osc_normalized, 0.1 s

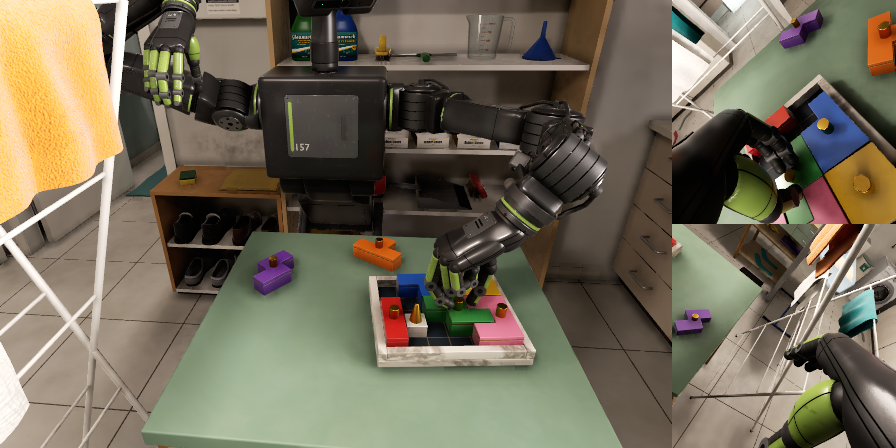R 269 -225 282, 0 0 -100, 100 1 0, 96, tips 15 -12 123, 21 106 124, 4 106 125, -13 107 122, -28 104 102. L 554 252 60, 3 1 -100, -5 100 1, 18, tips 15 -27 124, 24 -60 126, 6 -59 125, -11 -42 57, -22 -41 52. Base. Camera 1072 142 446, -88 -10 -47, -11 99 -2

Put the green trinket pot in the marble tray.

[0.000, 0.000, 0.000, 0.000, 0.000, 0.000, -1.00, 0.000, 0.000, 0.000, 0.000, 0.000, 0.000, 0.000, 0.000, 0.000, 0.000, 0.000, 0.000, 0.000, 0.000, 0.000, -0.029, -0.017, 0.064, 0.000, 0.000, 0.000, 0.58, 0.000, 0.014, 0.000, -0.003, -0.022, -0.004, 0.000, -0.028, 0.000, 0.001, 0.001, 0.010, -0.001, 0.000, 0.006, 0.000, 0.000, 0.000]
